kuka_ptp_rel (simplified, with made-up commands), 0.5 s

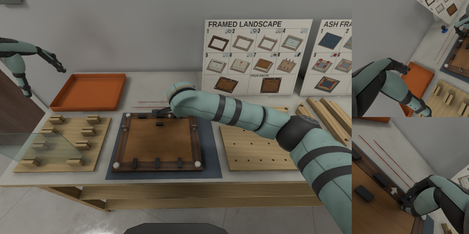R joints 72 29 -59 100 69 -113 113, 533 -7 884, 0 -1 -100, 100 -1 0, 10, tips 12 28 104, 18 51 105, 3 52 106. L joints 58 100 -24 119 120 -82 50, 460 317 1102, 0 0 -100, -95 30 0, 81, tips 13 10 103, 18 -89 104, 3 -89 105. Torso joints 211. Base. Head 0 41. Camera 162 2 1327, 63 0 -78, 0 -100 0

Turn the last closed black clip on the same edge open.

R: GRIP(19.2)
R: SET_thumb({thumb_x -0.2, thumb_y -5.5, thumb_z 0.3})
R: SET_index({index_x 0.0, index_y 3.4, index_z 0.3})
R: SET_middle({middle_x -0.1, middle_y 4.4, middle_z 0.0})
